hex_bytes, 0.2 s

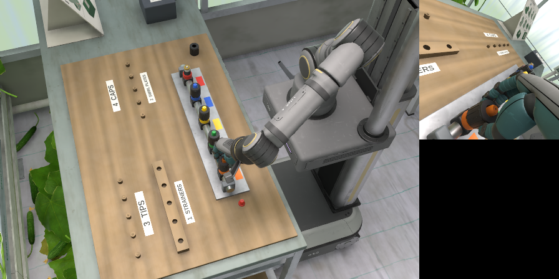R 39 1045 646, -1 100 1, -56 -1 83, 18, tips 4 24 103, 20 55 105, 5 53 105. Base. Camera 1135, 0 82 57, 100 0 0

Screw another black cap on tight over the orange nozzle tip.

7FA8017FD800800800F64800800800800800800800800800800800800
